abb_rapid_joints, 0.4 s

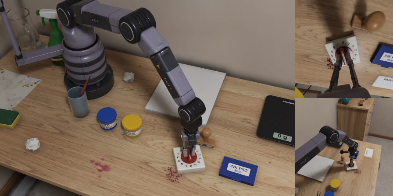R joints -20 70 68 0 43 37, 524 195 54, -1 0 -100, 28 96 -1, 10. Camera 1130 -148 990, -67 24 -70, 38 92 -5
MoveAbsJ [-20.5,69.6,67.6,-0.1,43.3,36.7], vmax, fine, tool0;
g_MoveTo 9.7;

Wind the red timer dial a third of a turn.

g_MoveTo 7.0;
